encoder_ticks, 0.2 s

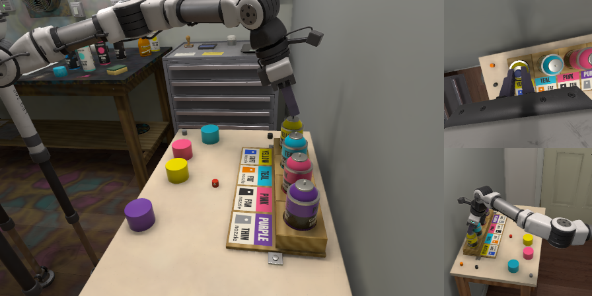R joints -18 102 94 62 89 74 -35, 951 -160 993, 36 -7 -93, -18 -98 0, 14. Torso joints 627. Camera 766 -722 1248, 3 85 -52, 100 -6 -6
1839,3211,3122,2756,3064,2887,1655,14,627

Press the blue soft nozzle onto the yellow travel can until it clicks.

1837,3208,3124,2759,3066,2883,1652,0,627
